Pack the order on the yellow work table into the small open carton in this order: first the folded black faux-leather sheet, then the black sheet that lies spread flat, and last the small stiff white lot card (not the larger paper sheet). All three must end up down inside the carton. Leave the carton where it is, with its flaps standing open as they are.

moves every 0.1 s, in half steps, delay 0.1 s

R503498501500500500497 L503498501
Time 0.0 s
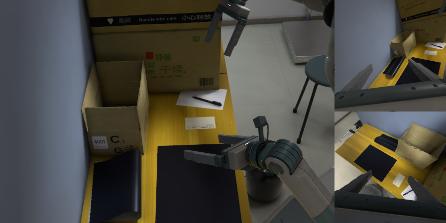C540 R532748633459585467455512588128e585727727 L513740497432541560572523566128e614774437

R502518493496508495500
R500546483490522491496
R496574474483532485500 L502498499
R494588468481540484496
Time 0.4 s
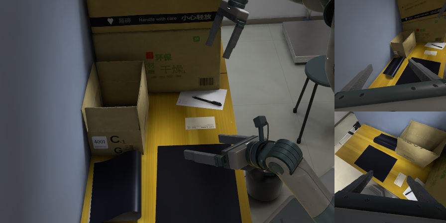C540 R532752631460586467461516591121e584729726 L513740497432541561572523566128e614774437

R491592467478542483500
R490592463479542485496
R484592461480542487500
R480592456480542487495
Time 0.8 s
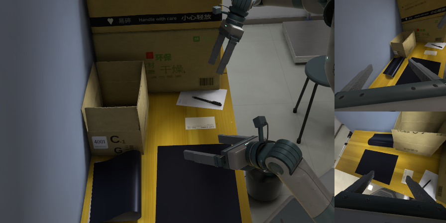C540 R530766626461586467482529594113e584740722 L513740497432541561572523566128e614774437

R475592454480544487500
R469590450481544486493
R461588445483546485500e479584431
R452586439485546484493
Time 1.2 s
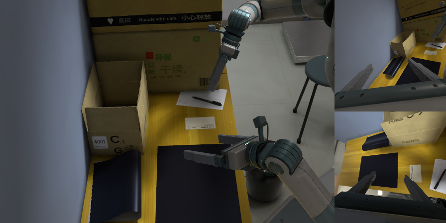C540 R525783617459585467512541590101e583754714 L513740497432541560572523566128e614774437

R441580433487544484500
R430574427490544480493
R417562421495542476500
R407550417498538473494
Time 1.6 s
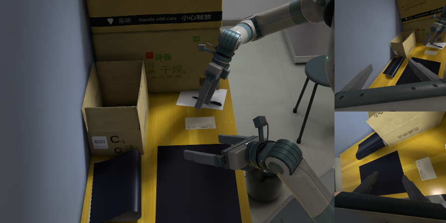C540 R515797606461587471539544581087e577767699 L513740497432541560572523566128e614773437

R400538415499536470500
R397530414499534470495
R397530414496536474500
R397532414493538477497
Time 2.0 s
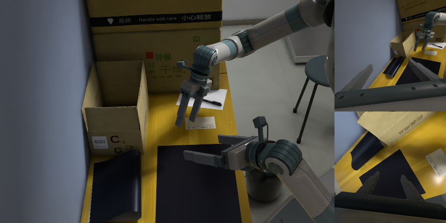C540 R498804592471593477562536570076e563771676 L513740497432541560572523566128e614773437

R398538416489542483500
R398540416486544486500
R400546417486546493500
R401548419485548500497
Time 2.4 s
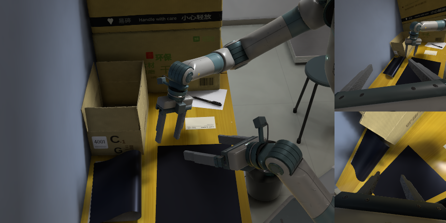C540 R481812577477595478580531551073e554770655 L513740497432541560572523566128e614774437

R406552421485548506500
R410552426487548510500
R414554429488548513500e485480403
R417554432489548515500e479464409
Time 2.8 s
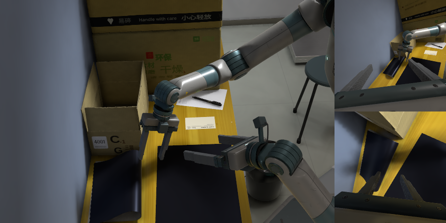C540 R468820565472593477590534528070e551769636 L513740497432541560572523566128e614773437

R434542447493538516500e479460431
hold
R481504490498510507500
hold
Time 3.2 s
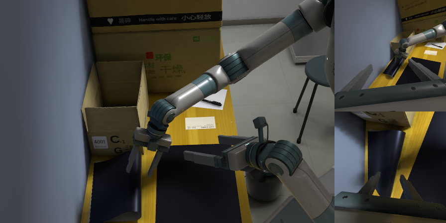C540 R456828555461590481591541505070e548764623 L513740496432541561572523566128e614774437

hold
R501498504498500501500
R501504502
R492528497
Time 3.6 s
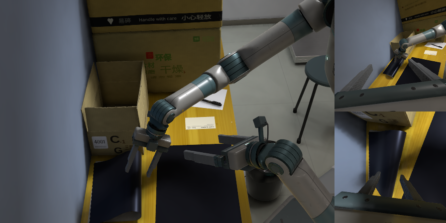C540 R455828555460590481591542504070e548763623 L513740497432541561572523566128e614774437

R484556493e493476455
R477572490e493466429
R475574491e495460412
R483552496
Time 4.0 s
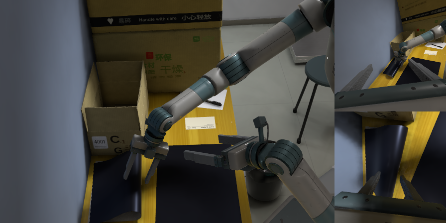C540 R452837554460590481591541504070e547761618 L513740497432541560572523566128e614773437

R497532499501500502460
R508514503501500502460
R514512503501500502460
R515514505500500500490
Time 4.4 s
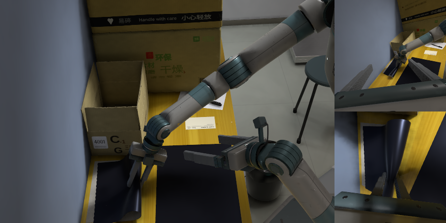C540 R451844553460590481591542505027e547758610 L513740497432541561572523566128e614774437

R514514503500500500490
R512510502500500500490
R509504501500500500494
R507500502498500501494
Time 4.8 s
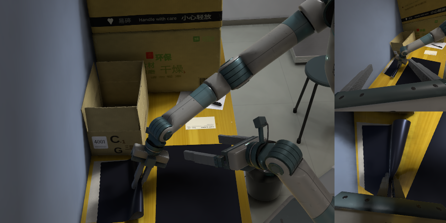C540 R453846553460589481591542505012e548760611 L513740497432541561572523566128e614774437

R505500502498500501494
hold
R503500503
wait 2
R503454503501500497500
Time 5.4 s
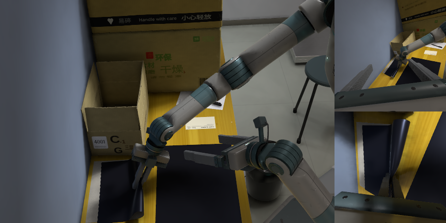C540 R453846553459589481590543504008e549761612 L513740497432541561572523566128e614774437

R504408500
R502366499501500497500
R505354496501500497500
R503352492501498497500
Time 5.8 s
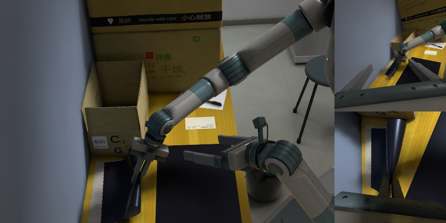C540 R453835553460589481591542504008e546760618 L513740497432541561572523566128e614774437

R499350487502496495500
R500352483500492496500
R498352479500492496500
R497356475500490496500
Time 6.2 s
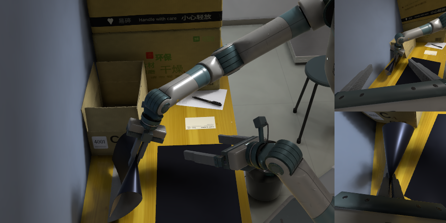C540 R452811551462590481591540506008e541752621 L513740497432541561572523566128e614774437

R495354472499488496500
R495356472498488494500
R497354475499488496500
R496354484500492496500
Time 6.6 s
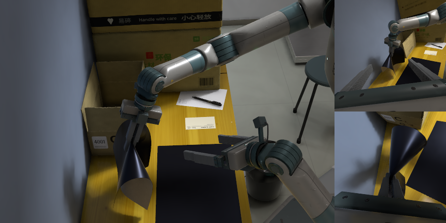C540 R452790547464591479592538511008e536739619 L513740497432541561572523566128e614774437

R496354495503494497500
R496354506504498499500
R496354517504502499500
R496356527504504500500
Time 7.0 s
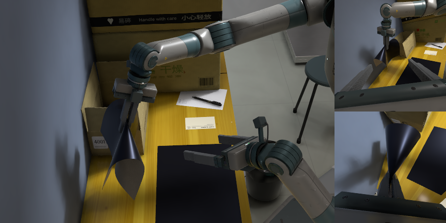C540 R450764544468592478592536516008e533723615 L513740497432541561572523566128e614774437

R496358538506508500500
R496362549507510502500
R495368562509514501500
R491380581509514501500e501418504
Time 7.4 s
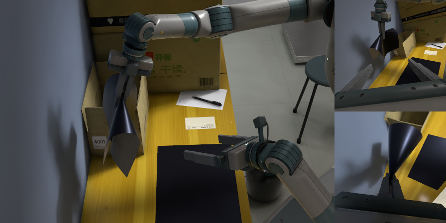C540 R449740549467593482593535514008e531707614 L513740497432541561572523566128e614774437

R488396600509514501500
R484422616511514500500
R479446631510514498500
R478472640509512496500
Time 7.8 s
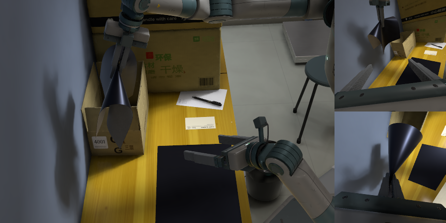C540 R446723564466593489593535508008e531695618 L513740497432541561572523566128e614774437

R477490643507510497500
R478510644507510497500
R477520643507508497500
R476528641507508497500
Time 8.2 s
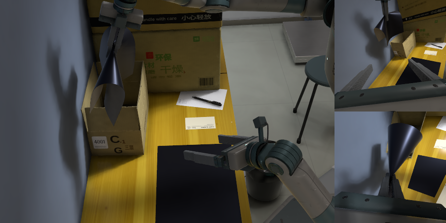C540 R442720587467594496594533504008e530692630 L513740497432541561572523566128e614774437

R476532639507506495500
R476534641505506496500
R478534640506508498500
R480532633506508498500
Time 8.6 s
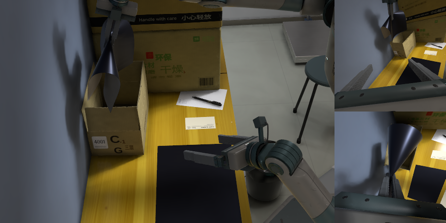C540 R437725609469595501595531501008e530694640 L513740497432541561572523566128e614774437

R481528620506506498500
R484522601506504498500
R491516579504504499500
R497510551
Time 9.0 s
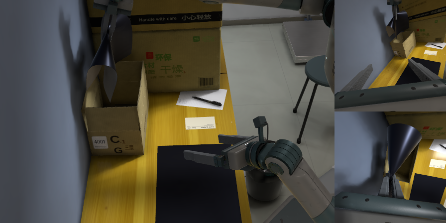C540 R433731630471596505596529499008e531693647 L513740497432541561572523566128e615774437

hold
hold
R504500505
hold
